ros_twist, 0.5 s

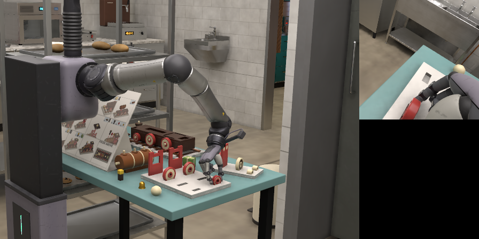R 284 -487 27, 0 -37 -93, -100 0 0, 18, tips 13 18 104, 13 60 105, 5 38 53, -8 35 48. Base. Camera -942 -1682 615, 65 73 -22, 75 -66 2

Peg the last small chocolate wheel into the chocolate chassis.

twist: {linear: {x: 0.006, y: 0.006, z: 0.065}, angular: {x: 0.00, y: 0.00, z: -0.06}}
gripper: {position: 0.003}
thumb: {thumb_x: 0.000, thumb_y: 0.000, thumb_z: 0.000}
index: {index_x: 0.000, index_y: 0.000, index_z: 0.000}
middle: {middle_x: 0.000, middle_y: 0.000, middle_z: 0.000}
ring: {ring_x: 0.000, ring_y: 0.002, ring_z: -0.002}
cmd_vel: {linear: {x: 0.000, y: 0.000}, angular: {z: 0.000}}
